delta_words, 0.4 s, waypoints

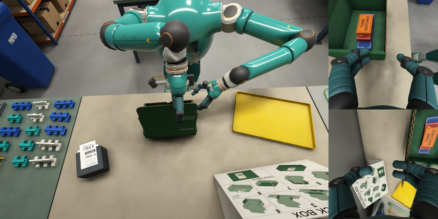R 9 469 222, 2 89 -46, -4 46 89, 41, tips 0 -31 130, 12 26 129, -12 26 129. L 97 702 407, -70 71 -4, -4 2 100, 62, tips 0 40 145, 12 -39 146, -12 -39 147. Base. Camera 785, -8 89 45, 100 9 0

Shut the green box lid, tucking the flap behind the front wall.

R left 1 down 21 away 25 tipaway 0 open 8t500500500i500509504m500508504 L right 1 down 6 tipaway 1 tipright 1 open 1t500500500i500499502m500500500 B500500500
